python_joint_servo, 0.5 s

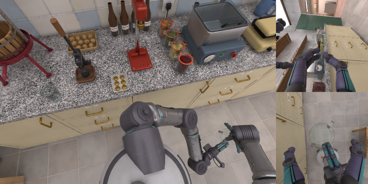R joints 107 -13 52 65 102 54 -15, 417 62 127, 37 1 -93, 3 -100 0, 83, tips 0 -59 91, 8 58 92, -8 58 91. L joints 58 4 65 77 -20 105 -58, 407 50 66, 94 33 0, 0 0 -100, 3, tips 0 6 95, 8 -9 96, -8 -8 96. Torso joints 404. Camera -5 61 763, 10 44 -89, 97 -23 0
right.servo_j([1.865, -0.227, 0.901, 1.143, 1.789, 0.939, -0.267])
right.gripper.move(0.083)
right.move_thumb(0.000, -0.059, 0.091)
right.move_index(0.008, 0.058, 0.092)
right.move_middle(-0.008, 0.058, 0.091)
left.servo_j([1.013, 0.068, 1.126, 1.344, -0.353, 1.841, -1.017])
left.gripper.move(0.003)
left.move_thumb(0.000, 0.006, 0.095)
left.move_index(0.008, -0.009, 0.096)
left.move_middle(-0.008, -0.008, 0.096)
torso.move(0.404)

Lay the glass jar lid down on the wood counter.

right.servo_j([1.866, -0.228, 0.901, 1.145, 1.789, 0.939, -0.264])
right.move_index(0.008, 0.057, 0.092)
right.move_middle(-0.008, 0.058, 0.092)
left.servo_j([0.955, 0.257, 1.172, 1.522, -0.402, 2.003, -1.013])
left.gripper.move(0.000)
left.move_thumb(0.000, -0.022, 0.074)
left.move_index(0.008, 0.016, 0.081)
left.move_middle(-0.008, 0.017, 0.080)
